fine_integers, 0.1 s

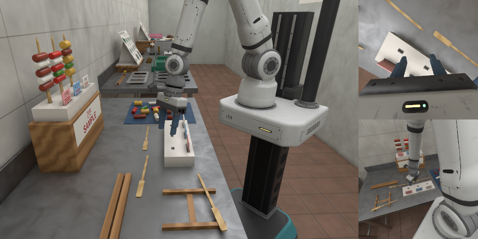R 418 -131 89, 21 0 -98, 0 -100 0, 55. Base. Camera 908 454 451, -63 -67 -39, -73 68 1
41809,-13131,8881,-31202,77,-3292,5514,0,0,0

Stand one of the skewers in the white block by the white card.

42070,-14184,8550,-31047,-1291,-3955,5513,-11,-1,1
